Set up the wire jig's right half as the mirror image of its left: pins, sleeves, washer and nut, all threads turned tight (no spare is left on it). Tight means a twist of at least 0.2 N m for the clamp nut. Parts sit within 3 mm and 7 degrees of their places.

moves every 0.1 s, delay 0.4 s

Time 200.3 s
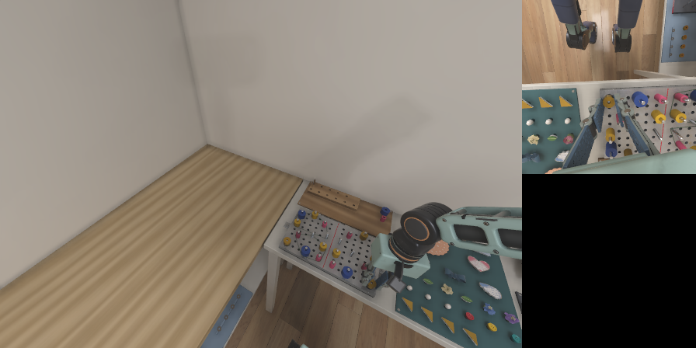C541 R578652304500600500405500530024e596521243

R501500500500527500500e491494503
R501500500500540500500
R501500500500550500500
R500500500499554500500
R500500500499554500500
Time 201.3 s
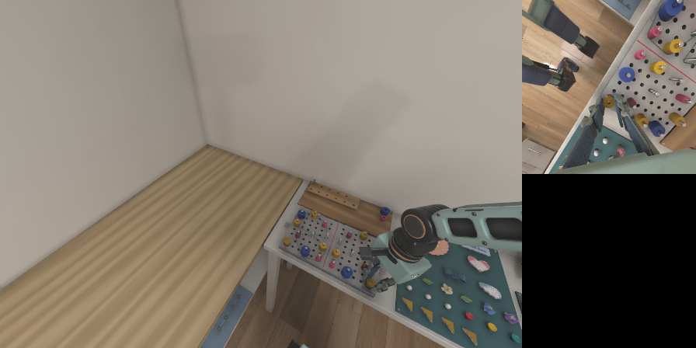C541 R578652304499600500501500600023e583514248

R500500501499553500500
R500500501499554500500
R500500501500554500500
R500500501500554500500
R500500501500554500500
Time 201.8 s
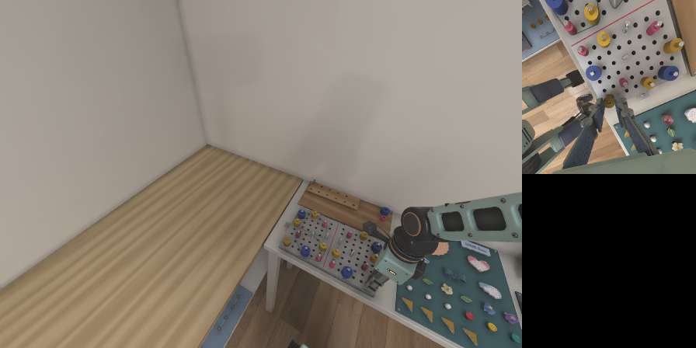C541 R578652304500600500580500560023e573511252

R500500501500553500500
R500500501500552500500e494499503
R501500501500544500500
R501500501500536500500
R501500501500529500500
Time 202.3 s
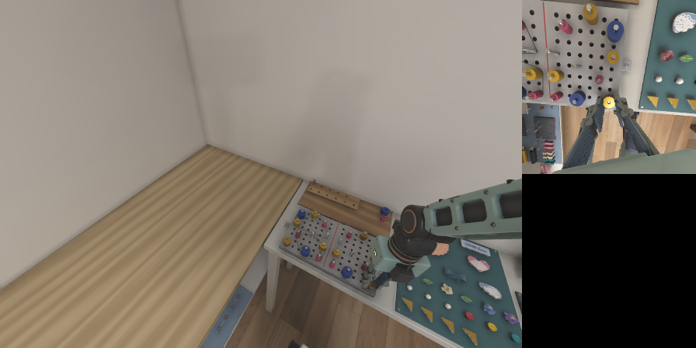C541 R578652304500600500593500463023e566509255

R501500501500525500500
R501500501500525500500
R501500501500525500500
R501500501500524500500
R501500501500524500500
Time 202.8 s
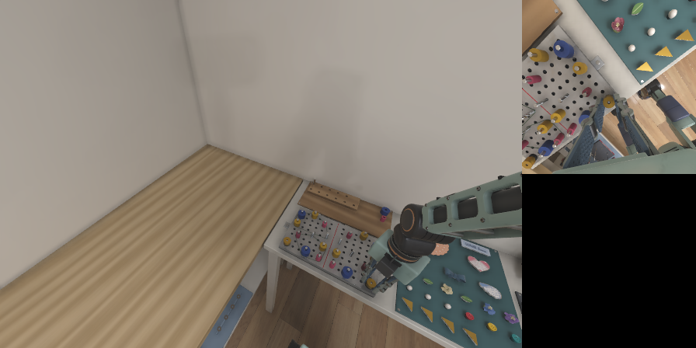C541 R577652304500600500550500414023e563509257

R501500501500525500500
R501500501500525500500
R501500501500525500500
R501500501500524500500
R501500501500525500500
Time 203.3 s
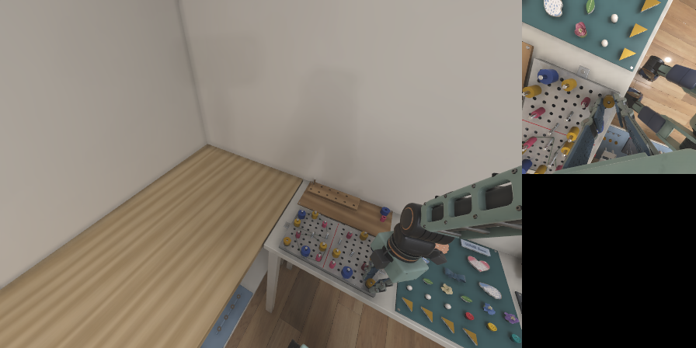C541 R577652304500600500505500400023e560509258

R501500501500524500500
R500500500500492500500
hold
hold
hold
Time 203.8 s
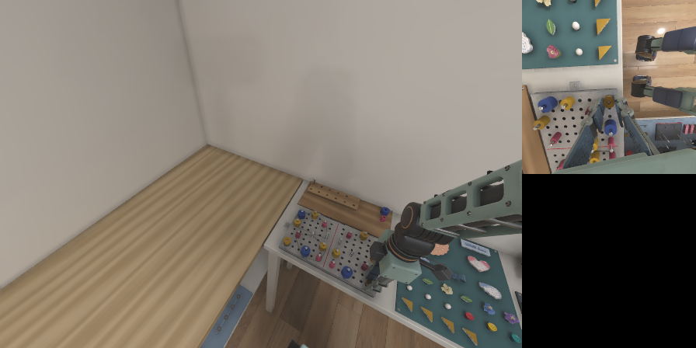C541 R577652304500600500461500408023e558509259

hold
R500500500500507500500
R500500500500514500500
R500500500500515500500
R500500500500513500500
R500500500500508500500
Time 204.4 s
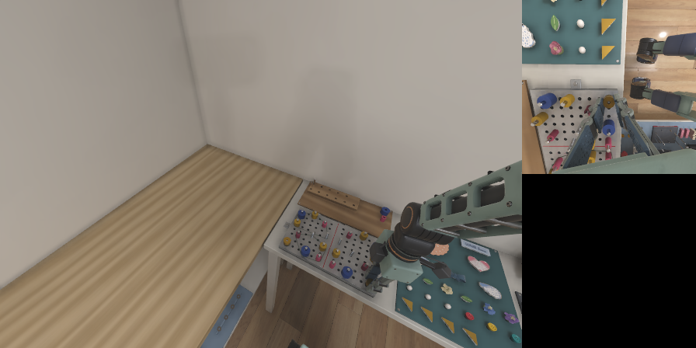C541 R577652304500600500474500404023e559509259

hold
R500500500500502500500
hold
R500500500500501500512
hold
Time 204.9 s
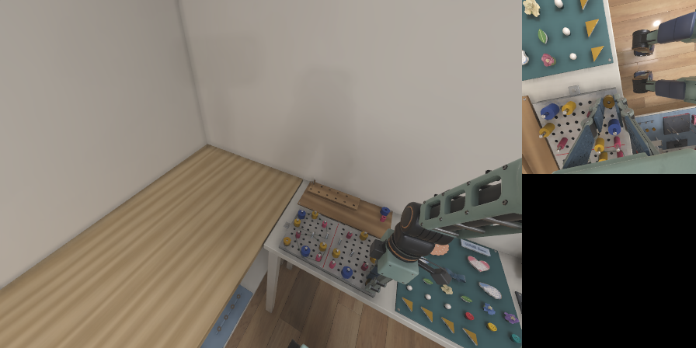C541 R577652304500600500456500410023e558509259

hold
R500500500500501500500
hold
hold
hold
hold
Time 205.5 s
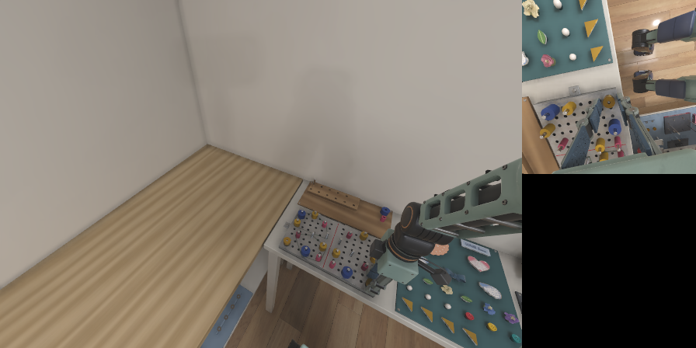C541 R577652304500600500455500411035e558509259

R500500499
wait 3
R500487500
R500472500
R500460500
R500455500500500500535
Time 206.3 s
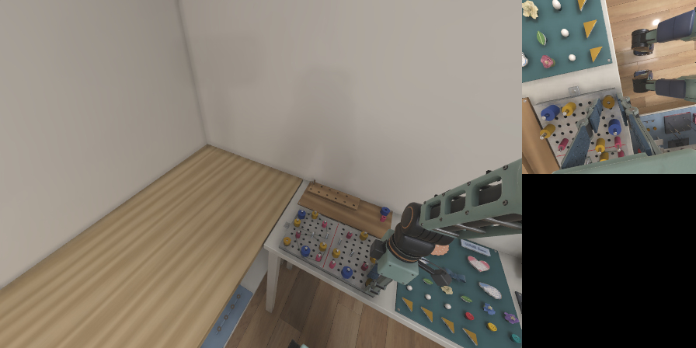C541 R577652304500600500454500411035e558509259

R500454500
R500457500
R500464500
R500474500
R500483500
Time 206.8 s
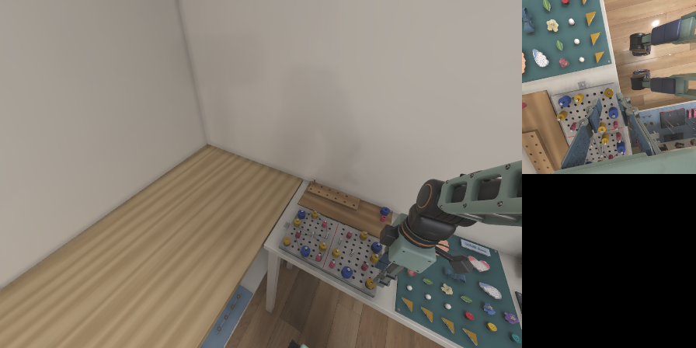C541 R577629304500600500454500411049e549504243

R500491500
R500496500
hold
hold
hold
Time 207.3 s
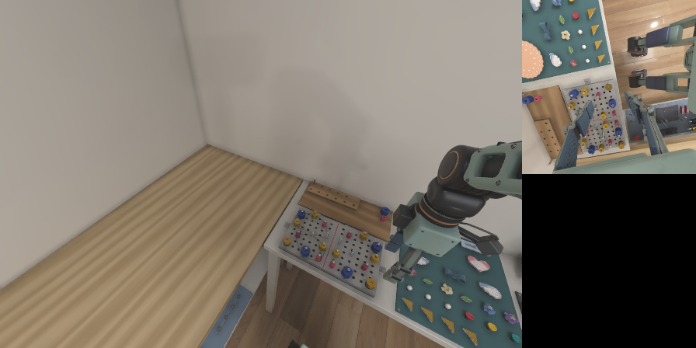C541 R577618303500600500454500411070e545503236

hold
hold
hold
hold
hold
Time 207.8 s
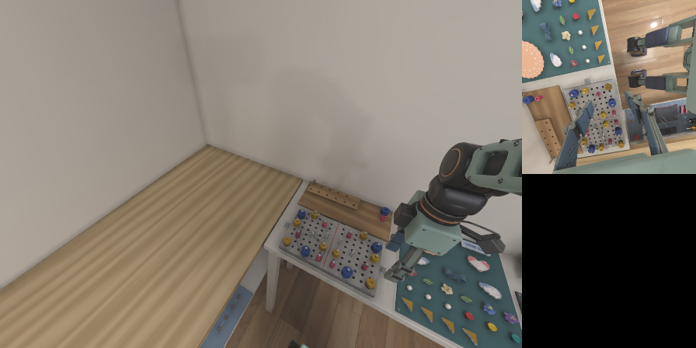C541 R577618303500600500454500411070e545503236

hold
hold
hold
hold
hold
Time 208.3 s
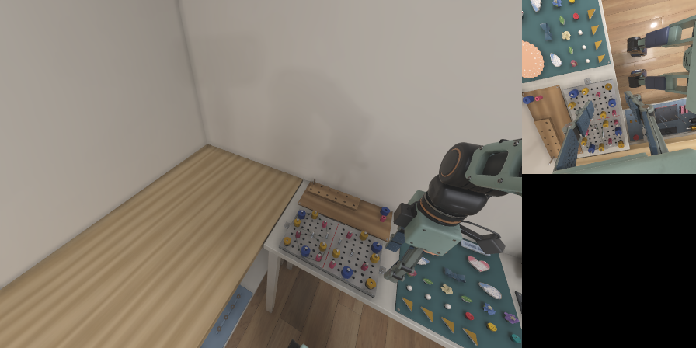C541 R577618303500600500454500411070e545503236

done
